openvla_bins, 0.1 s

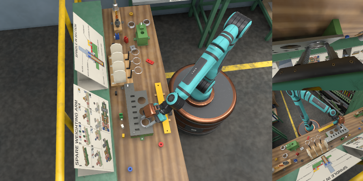R 58 187 1399, -74 57 36, 43 81 -40, 51. Camera 2227, 0 -45 -89

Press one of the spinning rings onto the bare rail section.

128 128 129 128 128 127 96
